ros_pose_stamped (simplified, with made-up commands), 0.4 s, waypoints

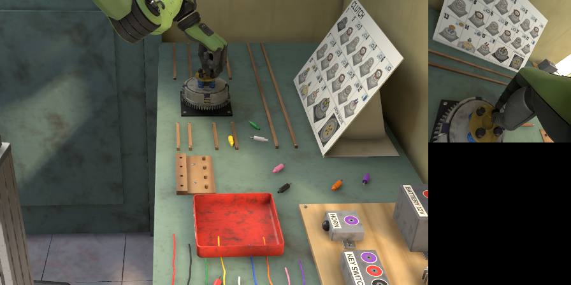R 358 -535 107, -6 -3 -100, -34 -94 5, 0, tips 15 35 124, 16 57 125, 6 44 69, -10 40 61. Base. Camera -1140 -619 814, 85 4 -53, 7 -100 3
pose: {position: {x: 0.3582, y: -0.5347, z: 0.1071}, orientation: {x: 0.984, y: -0.173, z: -0.027, w: 0.019}}
gripper: {position: 0.0004}
thumb: {thumb_x: 0.0151, thumb_y: 0.0351, thumb_z: 0.1240}
index: {index_x: 0.0162, index_y: 0.0570, index_z: 0.1245}
middle: {middle_x: 0.0062, middle_y: 0.0439, middle_z: 0.0690}
ring: {ring_x: -0.0098, ring_y: 0.0404, ring_z: 0.0607}
base: {forward: 0.0000, left: 0.0000, turn_left: 0.000}

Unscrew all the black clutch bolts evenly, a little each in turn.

pose: {position: {x: 0.3602, y: -0.5346, z: 0.1071}, orientation: {x: 0.957, y: 0.253, z: -0.133, w: 0.053}}
gripper: {position: 0.0000}
thumb: {thumb_x: 0.0161, thumb_y: 0.0471, thumb_z: 0.1200}
index: {index_x: 0.0172, index_y: 0.0480, index_z: 0.1216}
middle: {middle_x: 0.0062, middle_y: 0.0441, middle_z: 0.0643}
ring: {ring_x: -0.0098, ring_y: 0.0414, ring_z: 0.0577}
base: {forward: -0.0001, left: 0.0000, turn_left: 0.000}
